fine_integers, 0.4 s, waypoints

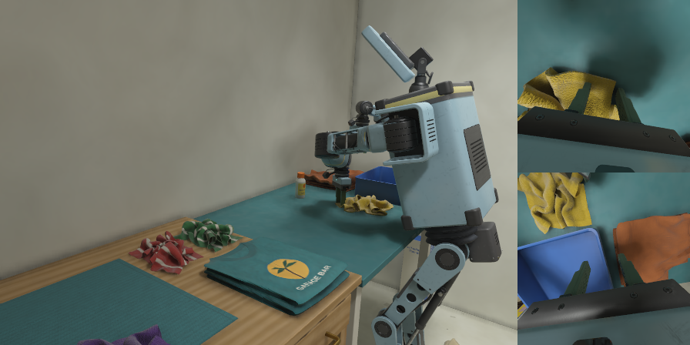R 441 -347 1026, 0 9 -100, 100 -1 0, 51. L 411 -120 814, -6 5 -100, 75 -66 -8, 45. Base. Camera -391 1504 1381, 60 -76 -24, -78 -62 2
44072,-34691,102593,-21820,-21676,-1040,5144,41092,-12047,81447,-27960,-12672,447,4509,0,0,0

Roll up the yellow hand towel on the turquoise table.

44153,-34737,102603,-21816,-21676,-1046,5144,40590,-11557,81088,-27917,-12661,384,2533,-2,-4,2
